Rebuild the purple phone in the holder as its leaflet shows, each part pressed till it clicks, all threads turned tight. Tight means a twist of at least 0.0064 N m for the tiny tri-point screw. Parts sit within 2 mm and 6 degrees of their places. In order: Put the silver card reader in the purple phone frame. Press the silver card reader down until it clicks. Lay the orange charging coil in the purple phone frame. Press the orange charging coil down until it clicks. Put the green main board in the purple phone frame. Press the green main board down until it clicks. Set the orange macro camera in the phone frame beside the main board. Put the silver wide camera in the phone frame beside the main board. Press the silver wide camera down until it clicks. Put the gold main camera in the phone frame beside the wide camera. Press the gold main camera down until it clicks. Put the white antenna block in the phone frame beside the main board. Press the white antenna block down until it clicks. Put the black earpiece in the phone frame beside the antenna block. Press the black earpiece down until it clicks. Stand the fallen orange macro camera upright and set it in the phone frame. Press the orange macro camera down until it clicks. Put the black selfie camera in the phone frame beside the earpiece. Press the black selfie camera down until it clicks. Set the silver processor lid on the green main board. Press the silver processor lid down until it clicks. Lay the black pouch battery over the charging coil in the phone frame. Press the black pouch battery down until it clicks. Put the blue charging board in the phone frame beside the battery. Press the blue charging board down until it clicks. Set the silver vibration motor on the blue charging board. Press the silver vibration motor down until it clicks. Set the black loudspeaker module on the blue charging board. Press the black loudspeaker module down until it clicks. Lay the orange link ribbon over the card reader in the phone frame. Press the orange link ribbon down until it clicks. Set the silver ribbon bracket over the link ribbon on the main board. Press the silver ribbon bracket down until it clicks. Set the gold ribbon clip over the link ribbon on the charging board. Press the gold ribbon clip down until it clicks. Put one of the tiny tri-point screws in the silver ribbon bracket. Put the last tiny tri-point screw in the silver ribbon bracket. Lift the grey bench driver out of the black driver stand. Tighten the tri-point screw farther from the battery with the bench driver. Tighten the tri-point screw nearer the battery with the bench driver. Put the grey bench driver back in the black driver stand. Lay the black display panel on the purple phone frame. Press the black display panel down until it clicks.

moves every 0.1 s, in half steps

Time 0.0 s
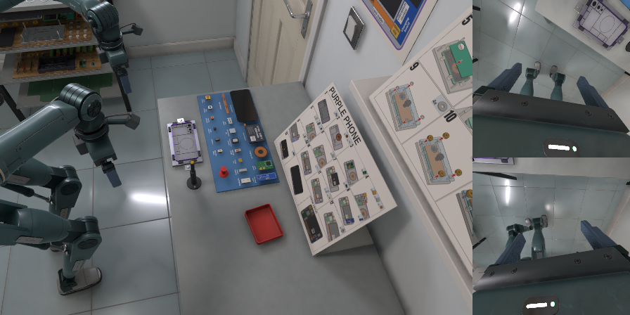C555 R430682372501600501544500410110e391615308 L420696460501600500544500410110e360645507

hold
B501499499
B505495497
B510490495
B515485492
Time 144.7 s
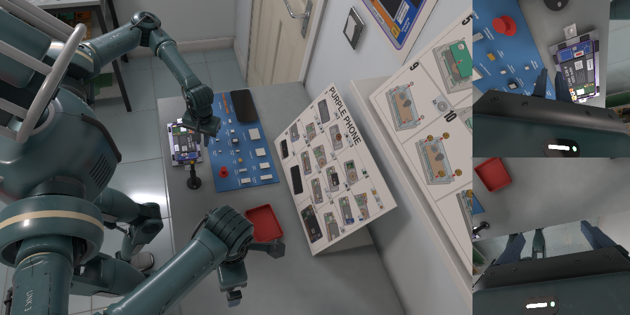C555 R501682306501600501520500402110e447615254 L484737430500600501409500541017e438671489

L565500525498570498500
L563500526500570498504
L565500525500570498500
L563502524500568500500
L557502522500562500500
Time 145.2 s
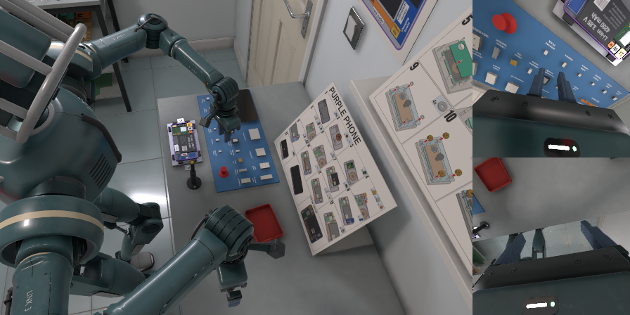C555 R501682306501600501520500402110e447615254 L500737436500600500447500585026e444670484

L548506519500554498500
L534510513500536498500
L517514506500518500500
L506512501500508500500
L500508502
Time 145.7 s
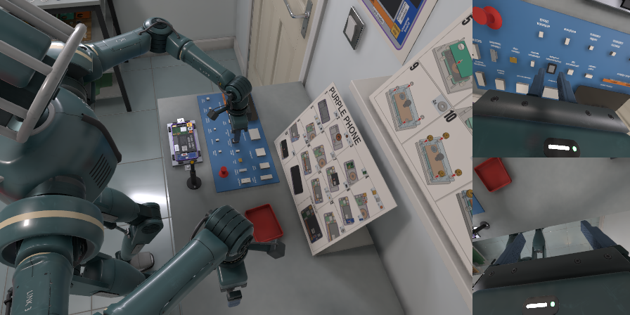C555 R501682306501600501520500402110e447615254 L509739439500600499481501598026e448671481

L500504502
hold
hold
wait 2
L500508500
L500516500502498498500
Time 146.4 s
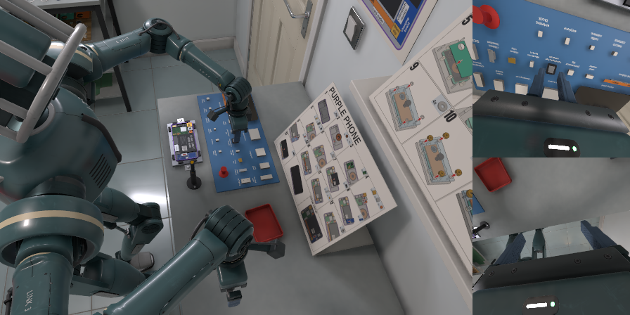C555 R501682306501600501520500402110e447615254 L509741440501600500480500598026e448671481

L500522500
L500524500
L502520500
L500516500
hold
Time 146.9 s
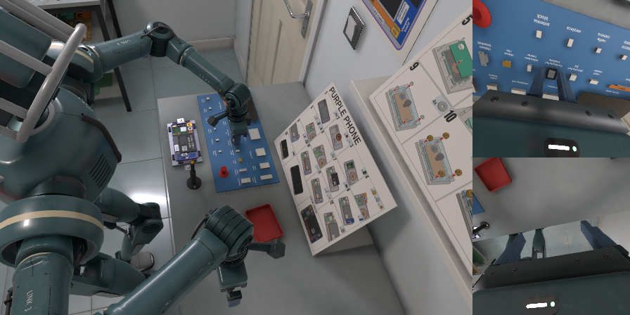C555 R501682306501600501520500402110e447615254 L509746440501600500480500598026e448674480

hold
L500500500500500500492
hold
hold
hold
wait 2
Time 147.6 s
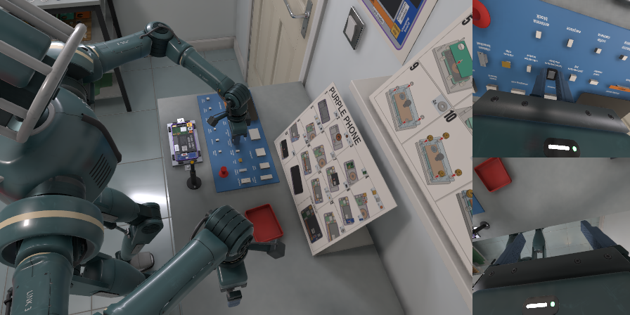C555 R501682306501600501520500402110e447615254 L509746440501600500480500598019e448674480

L500492500
L498482498
L487470493
L468462485e490476515
L443466474
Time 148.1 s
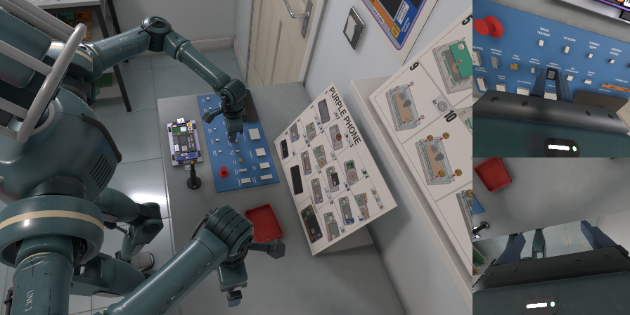C555 R501682306501600501520500402110e447615254 L504739437502600500480500598019e446671483

L418480464500502502500
L405490460
L403500456
L407510460
L418518464
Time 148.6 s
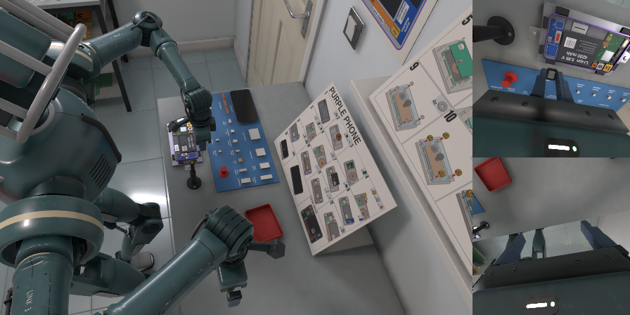C555 R501682306501600501520500402110e447615254 L479738426501600501481500598019e439671488

L443526476
L470526487500500502500
L487520495
L498510498
L500504500
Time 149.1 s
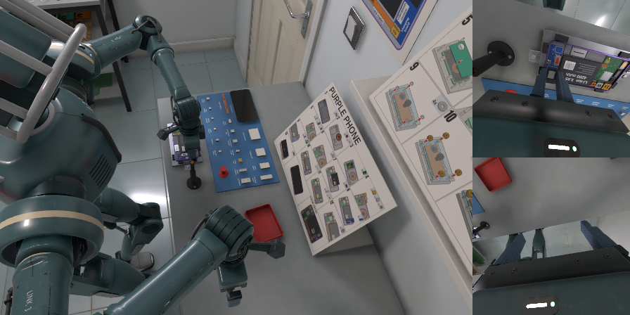C555 R501682306501600501520500402110e447615254 L473743424500600501481499598019e438674488

hold
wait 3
L500504500
L500508500
L500508500
L502506500
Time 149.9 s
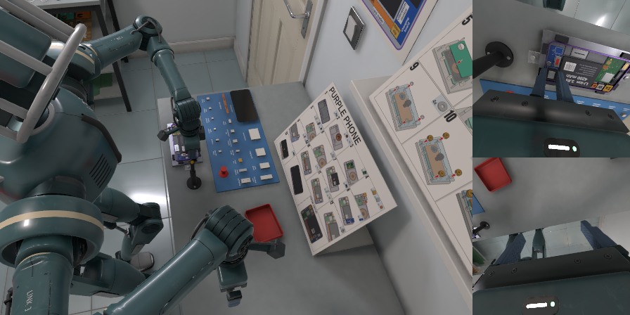C555 R501682306501600501520500402110e447615254 L473745424500600501481499598019e438675488

hold
L500500500498500498505
Le498494502
L500502502500500500500
hold
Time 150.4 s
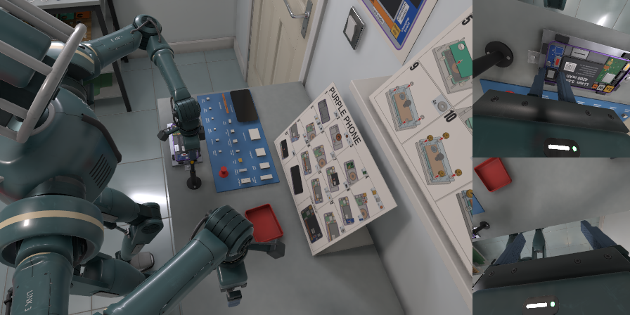C555 R501682306501600501520500402110e447615254 L473745424501600500481500598024e438674489

L500500500
hold
hold
L500496500
L500492500
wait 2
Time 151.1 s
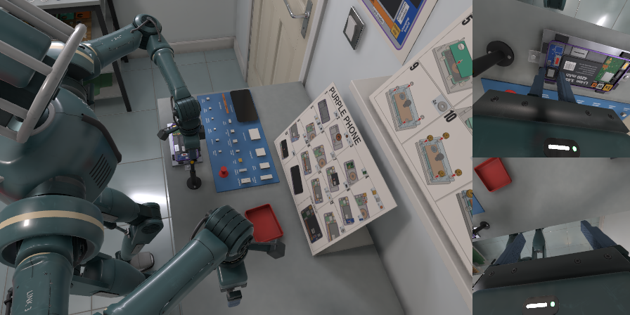C555 R501682306501600501520500402110e447615254 L473744424501600500481500598024e438674489

L498498500500500500476
hold
L500500500
hold
hold
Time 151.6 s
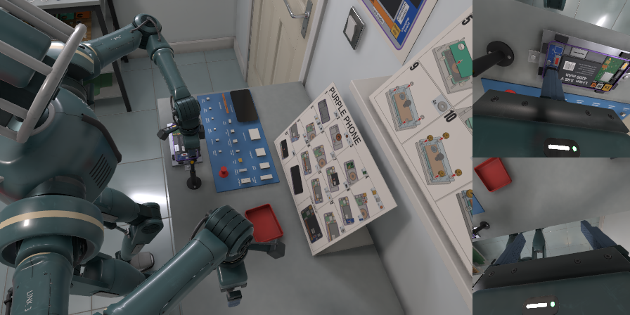C555 R501682306501600501520500402110e447615254 L473744424501600500481500598000e437674489

hold
hold
L500502500
L500506500
L500512500
L500518500
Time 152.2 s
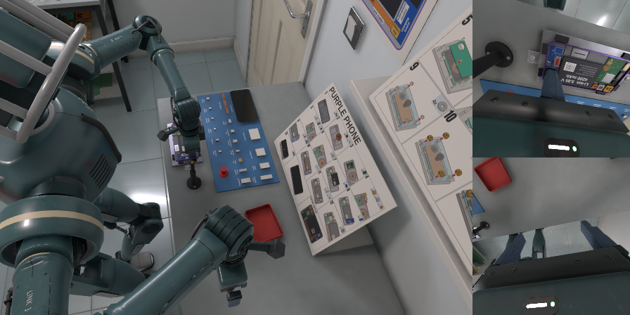C555 R500682306501600501520500402110e447615254 L473745424501600500481500598000e438674488

L500522500
L500530500
L500530500
hold
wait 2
L500520500
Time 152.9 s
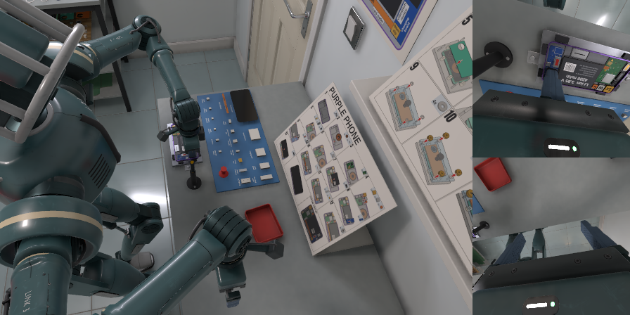C555 R500682306501600501520500402110e447615254 L473745424501600500481500598000e438675488

L500508502
L505488508500506500500
L510468521500516500510
L521460544500532500507
L531466565500548500508
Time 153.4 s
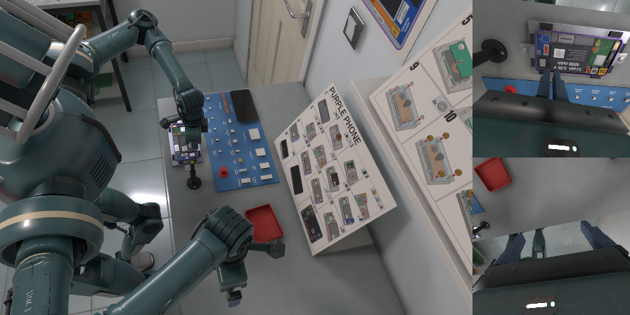C555 R501682306501600501520500402110e447615254 L476739431501600501499499600004e435671491

L537480581500560500500
L539492586500566500503
L542498590500570500500e473480515
L542500590500570500504e481482510
L542500590500570500500
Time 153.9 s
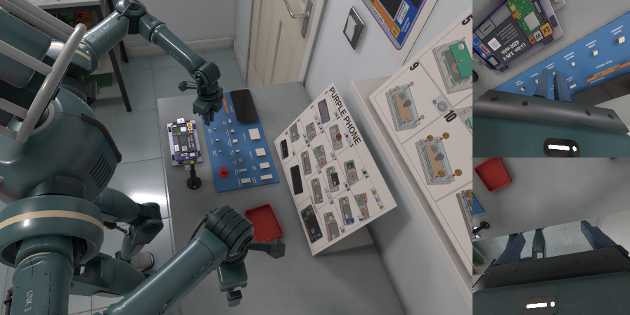C555 R501682306501600501520500402110e447615254 L488737455501600500558499582012e427665496

L540500590500570500500
L542500592500570498500
L541502588500568498503
L537504581502564500500
L531506567502554500500
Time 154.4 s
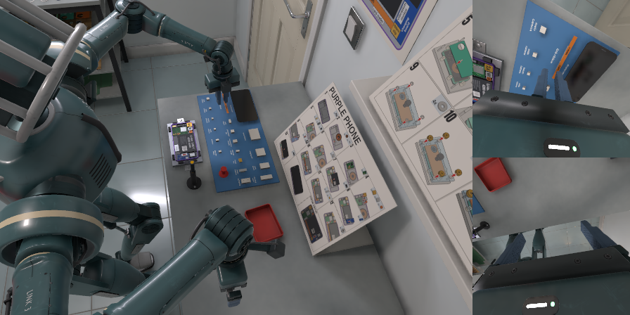C555 R501682306501600501520500402110e447615254 L499737479501600500594499533015e427665496

L521510544500536500500
L510514523500520500500
L503512510
L500508502502502498500
L500504500
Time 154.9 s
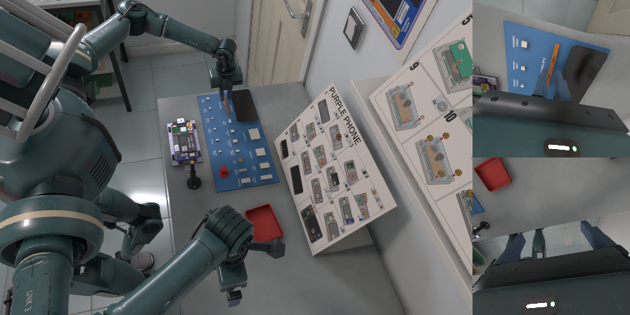C555 R501682306501600501520500402110e447615254 L501740483502600500598498520015e428666495

L500502500500500500500
hold
hold
hold
L500508500
L500518502
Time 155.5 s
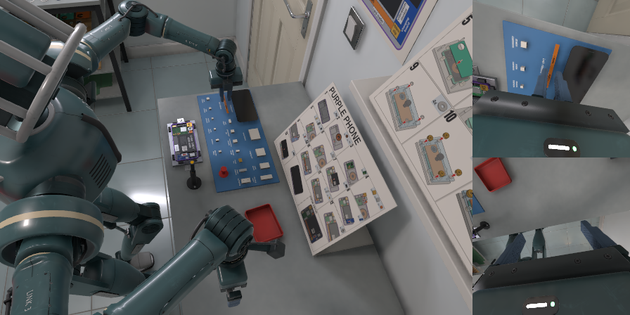C555 R501682306501600501520500402110e447615254 L501741483501600500598499520015e428666495

L500524502
L500524500
L500520500
L500514500
L500508500
